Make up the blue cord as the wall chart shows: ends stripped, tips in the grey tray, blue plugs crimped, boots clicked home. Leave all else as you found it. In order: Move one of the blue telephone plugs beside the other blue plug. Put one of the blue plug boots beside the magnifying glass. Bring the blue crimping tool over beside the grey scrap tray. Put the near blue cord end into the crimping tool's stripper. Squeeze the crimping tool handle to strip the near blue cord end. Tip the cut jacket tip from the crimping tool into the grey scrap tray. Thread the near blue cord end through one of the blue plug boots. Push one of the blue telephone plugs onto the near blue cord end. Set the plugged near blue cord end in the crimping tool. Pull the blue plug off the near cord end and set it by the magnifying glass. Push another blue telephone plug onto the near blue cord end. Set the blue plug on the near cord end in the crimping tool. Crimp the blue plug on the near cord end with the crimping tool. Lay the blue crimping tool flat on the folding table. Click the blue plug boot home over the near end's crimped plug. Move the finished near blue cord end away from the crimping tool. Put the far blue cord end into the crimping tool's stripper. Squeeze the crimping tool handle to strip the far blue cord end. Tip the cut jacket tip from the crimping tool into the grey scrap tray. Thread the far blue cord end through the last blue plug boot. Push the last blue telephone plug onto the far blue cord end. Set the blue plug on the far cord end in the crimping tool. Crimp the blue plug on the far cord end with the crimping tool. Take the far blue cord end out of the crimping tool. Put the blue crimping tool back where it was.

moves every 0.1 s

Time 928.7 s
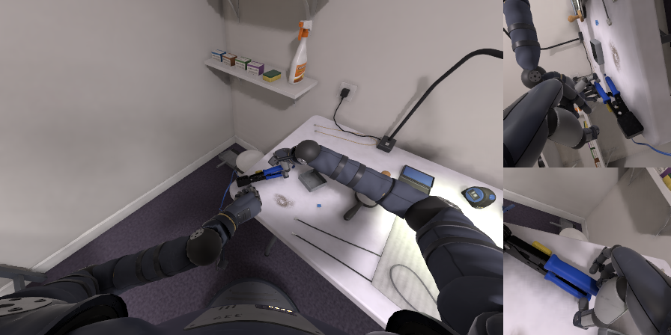C550 R529634366499600500469500595027t515518607i516576608m506544570r491540563l479539557e602589294 L495616326488542590401505484011t515472625i515435626m506457574r490460566l479461560e403619264 E502550

Rt501499499m500500505l500500502
Rm500500505r500500502
Rm499499505l500500502
hold
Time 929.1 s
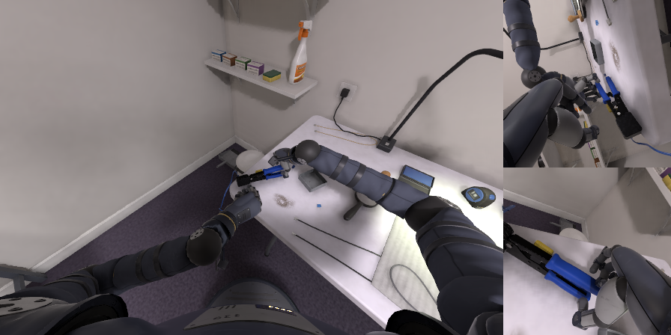C550 R529634366499600500469500595027t517517606i516576608m506543576r491540566l479539559e602589294 L495616326488542590401505484011t515472625i515435626m506457574r490460566l479461560e403619264 E502550

Rt499500500
hold
hold
R501493500
R501485500m501500500
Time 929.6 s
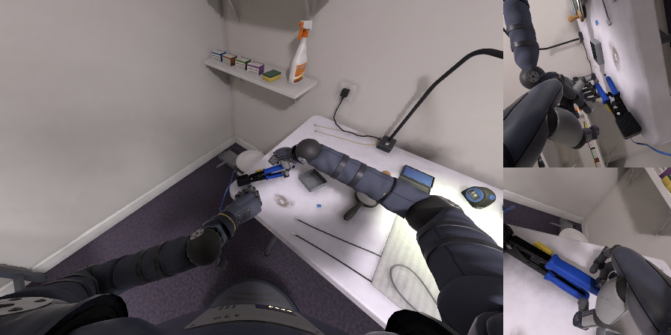C550 R529631366499600500469500595027t516517606i516576608m506543577r491540566l479539559e602588295 L495616326488542590401505484011t515472625i515435626m506457574r490460566l479461560e403619264 E502550

R502482500
R502483499m501500498
R501489500m500500497
hold
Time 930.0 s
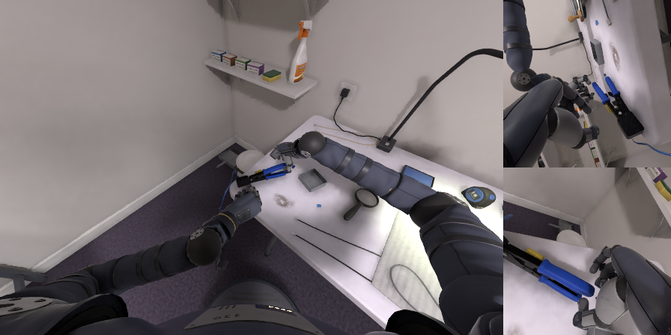C550 R530626366499600500469500595027t516517606i516576608m506543575r491540566l479539559e603586295 L495616326488542590401505484011t515472625i515435626m506457574r490460566l479461560e403619264 E502550

hold
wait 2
Rt501498504i499503505
Rt503491513i498512514
Rt500482516i499522515
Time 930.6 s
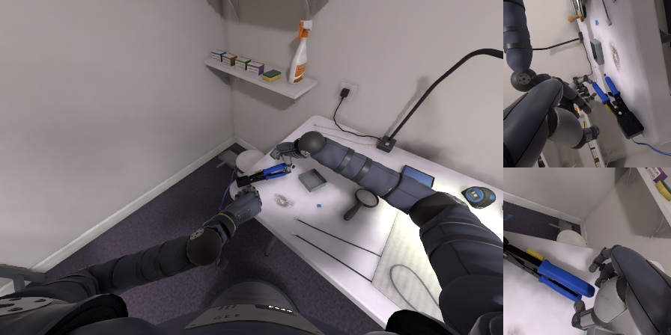C550 R530626366499600500469500595038t518511616i514586620m506543574r491540566l479539559e603586295 L495616326488542590401505484011t515472625i515435626m506457574r490460566l479461560e403619264 E502550

Rt497476511i500523508
Rt499482504i501514502
Rt499490500
Rt500496499i501501500
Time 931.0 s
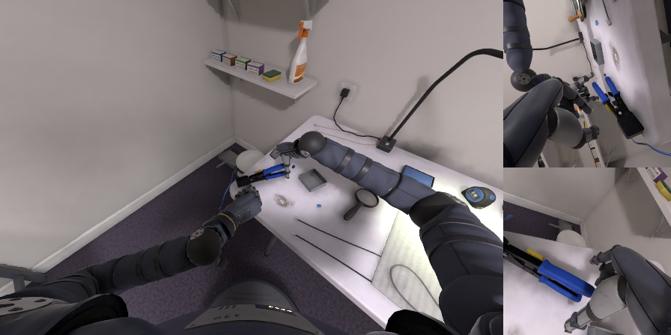C550 R530626366499600500469500595070t515488623i515604624m506543574r491540566l479539559e603586295 L495616326488542590401505484011t515472625i515435626m506457574r490460566l479461560e403619264 E502550

hold
R500500500499500500500t500505501i500496501
R501500501493500501500t500514501i500488501
R501500503487500502500t500514501i500488501e493491510
R501501504485501502500i500488500
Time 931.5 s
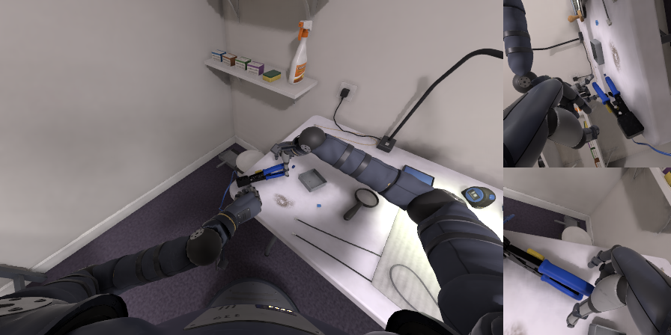C550 R530626366498599490469509595053t515500626i515593625m506543574r491540566l479539559e601584298 L495616326488542590401505484011t515472625i515435626m506457574r490460566l479461560e403619264 E502550

R500501503485501503500i500488500
R500500502484501503500t500504498i500488500 L500500500
R501500503484502503500t500511500i500488500
R501501503485503502500t500512500i500495500
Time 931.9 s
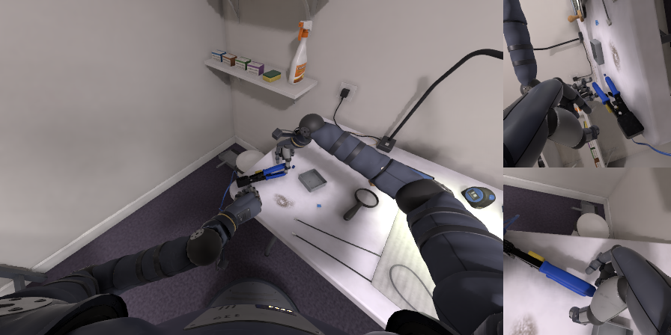C550 R530627367493594467470530591037t515508624i515578625m506543574r491540566l479539559e596582302 L495617326488542590401505484011t515472625i515435626m506457574r490460566l479461560e403619264 E502550

R501502503485503502500t500511500i500496500
R501502502485503502500t500502500i500495500m500500499r499500499l500501499
R501502502485503502500t499500500i500498500m500501500r499500500l500501500
R501502502485504502500t499500500i500498500
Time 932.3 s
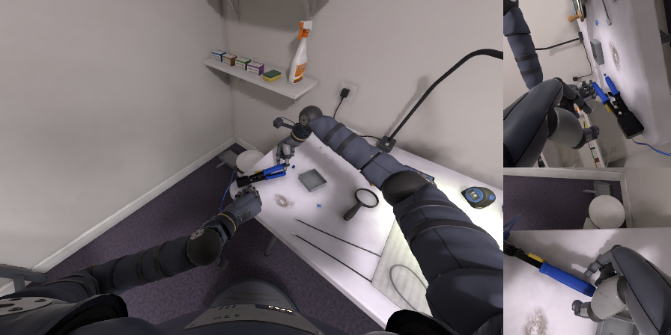C550 R530627367488584447473549583027t515516624i515573625m506543574r490540565l479539559e589581307 L495617326488542590401505484011t515472625i515435626m506457574r490460566l479461560e403619264 E502550

R500502502485504502500t500507499i500495499m500500499r500500499l500500499
R500502502485504502500t501501500i500499500m500500501r501500500l501500500
R501502502485505501500t500501500i499503500m500500501r500500501
R501502502485505500500m500500501r500500501l500500501
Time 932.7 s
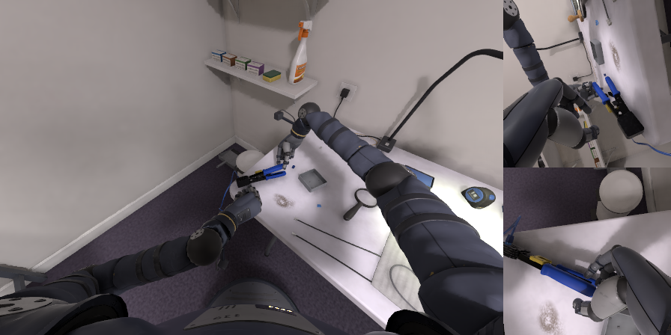C550 R530628367482569430477567571024t515519624i515572625m506544574r490540566l479539559e579578311 L495617326488542590401505484011t515472625i515435626m506457574r490460566l479461560e403619264 E502550

R501502502485505500500i500502500
R501503502485506500500
R501502501487506500500
R500501500492503500500
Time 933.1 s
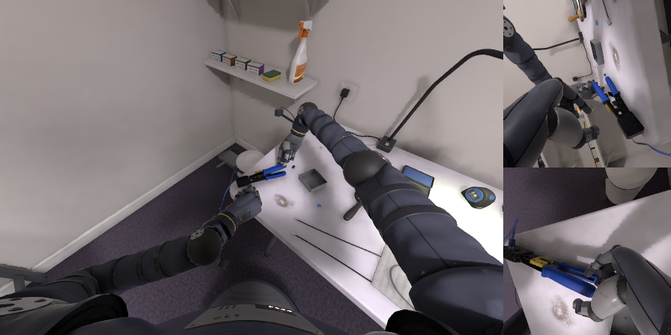C550 R531628367475552418482581556025t515519624i515574625m506544575r490540566l478539560e564573316 L495617326488542590401505484011t515472625i515435626m506457574r490460566l479461560e403619263 E502550

hold
R501500500
hold
hold
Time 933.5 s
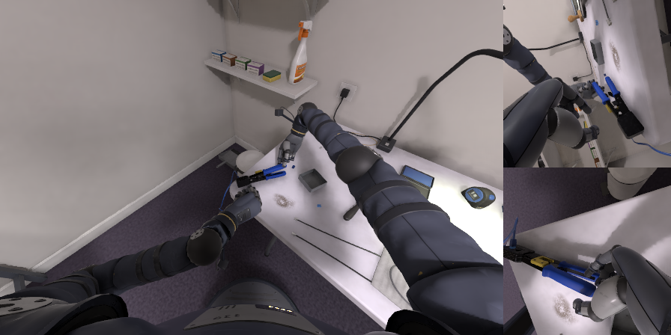C550 R531628367475550417482582554025t515519624i515574625m506544575r490540566l478539560e561571317 L495617326488542590401505484011t515472625i515435626m506457574r490460566l479461560e403619264 E502550

Rt500504500i500496500
Rt500505500i500495500
Rt500505500i500495500
Rt500504500i500495500
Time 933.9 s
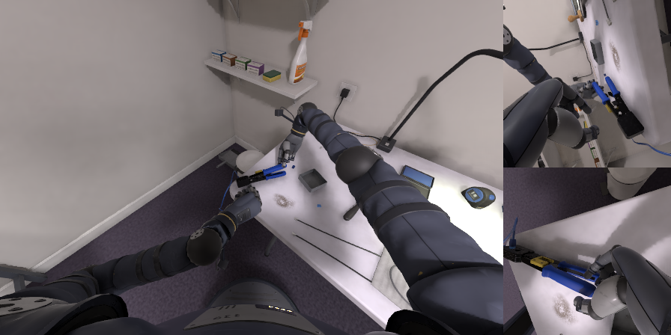C550 R531628367475550417482582555018t515523624i515570625m506543574r490540566l478539560e561571317 L495617326488542590401505484011t515472625i515435626m506457574r490460566l479461560e403619264 E502550

Rt500504500i500495500
Rt500504500i500495500
Rt500504500i500495500
Rt500504500i500495500
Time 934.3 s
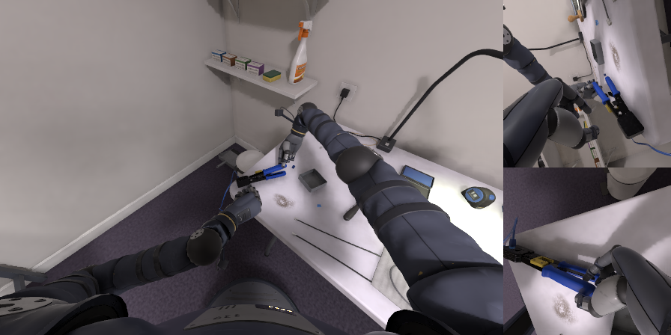C550 R531628367475550417482582555010t515528624i516564626m506543574r490540566l478539560e561571317 L495617326488542590401505484011t515472625i515435626m506457574r490460566l479461560e403619264 E502550

Rt500504500i500495500
Rt500501500i500498500
Rt500505499i501494498m500500499r500500499l501500499
Rt501510497i502490496m500500497r500500497l501500497
Rt501513496i502488496
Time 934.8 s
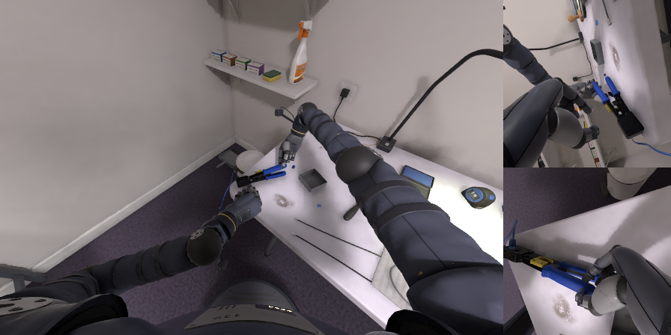C550 R531628367475550417482582555007t515530624i516561625m506544573r490540565l479539558e561571317 L495617326488542590401505484011t515472625i515435626m506457574r490460566l479461560e403619264 E502550

Rm500500497r500500497l501500497
Rt500513496i502487496m500500497r500500497
Rt500512497m500500497r500500497l500500498
Rm500500497r500500497l500500498
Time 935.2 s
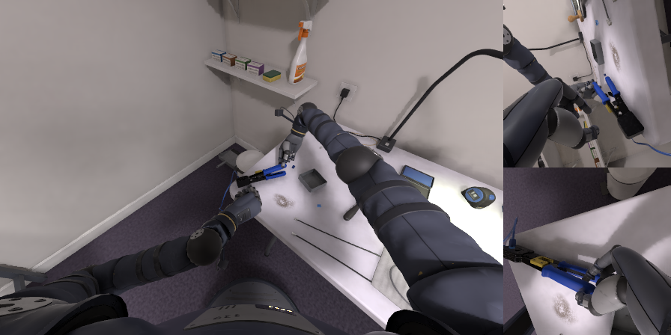C550 R531628367475550417482582554006t516531624i516561625m507544569r490540561l479539555e561571317 L495617326488542590401505484011t515472625i515435626m506457574r490460566l479461560e403619264 E502550

hold
Rm500500497r500501497l500501498
hold
Rm500500497l500501498
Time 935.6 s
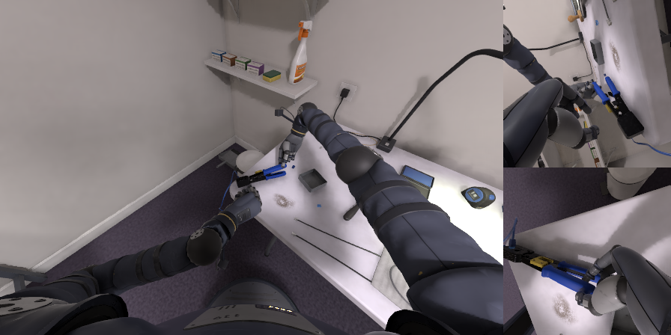C550 R531628367475550417482582554006t516531624i516560625m507544566r490541558l479540552e561571317 L495617326488542590401505484011t515472625i515435626m506457574r490460566l479461560e403619264 E502550

Rm500500497r500501499
R500500498
R501499497501500501500
R502499495502501501500m500501499r499501499l500501499
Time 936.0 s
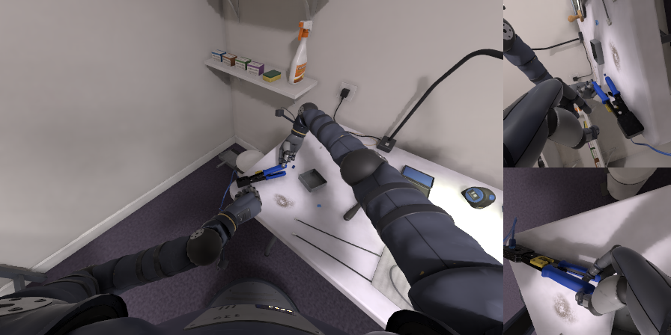C550 R531628367474550418482581555006t516531624i516560625m507544563r490542557l478541551e564573316 L495617326488542590401505484011t515472625i515435626m506457574r490460566l479461560e403619263 E502550

R503499493
R503500491502500501500
R503500491503500501500
R503500491504500502500
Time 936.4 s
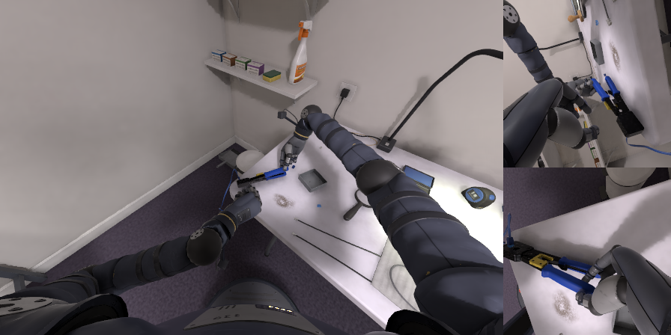C550 R532628363473554420481579559006t515531624i516559625m507545562r490542556l478542551e575578313 L495617326488542590401505484011t515472625i515435626m506457574r490460566l479461560e403619263 E502550

R503500490506500502500e528508489
R503500490509500503500
R503500490511500504500
R504501490512500505500
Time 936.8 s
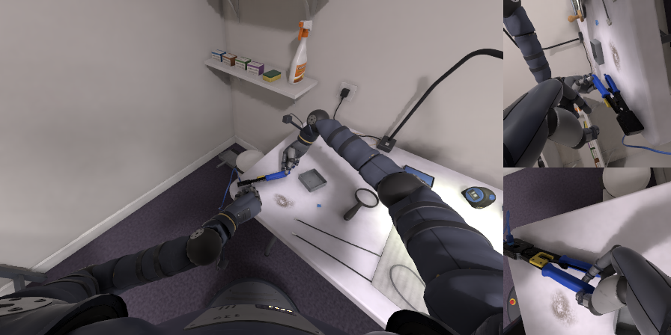C550 R533628359471564429478568570006t515531624i516559625m507545562r490542556l478542551e588583306 L495616326488542590401505484011t515472625i515435626m506457574r490460566l479461560e403619264 E502550

R504501490513500505500
R503502491512500504500
R502502492511500504500
R502502494508500503500
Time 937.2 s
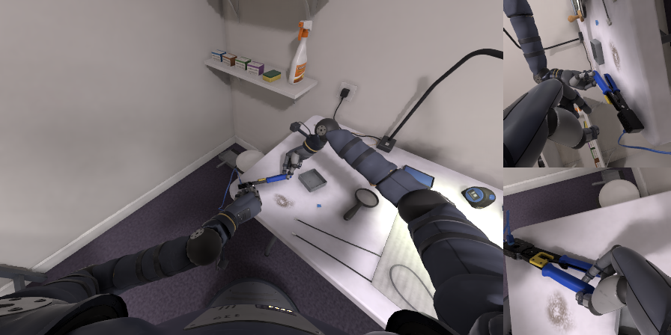C550 R534630356467573441474553581005t515531624i516559625m507545562r490542556l478542551e599587298 L495616326488542590401505484011t515472625i515435626m506457574r490460566l479461560e403619264 E502550

R501501496504500502500
R500500499502500501500
hold
hold
